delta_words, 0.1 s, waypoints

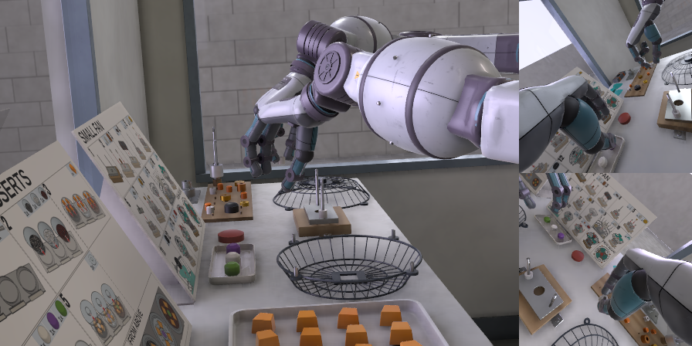R 32 255 1451, -1 100 1, -92 0 -40, 2, tips 22 42 153, 24 73 155, 9 55 81. L 15 239 1166, -24 94 25, 66 35 -67, 40, tips 22 -28 153, 30 -88 154, 6 -88 154. Base. Camera 386, -1 20 98, 100 5 0

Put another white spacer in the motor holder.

R right 56 up 17 near 55 ccw 3 tipright 1 close 2t501503499i501495499m500500501 L left 1 ccw 1 close 1t500500500i500501500m500501500 B500500500
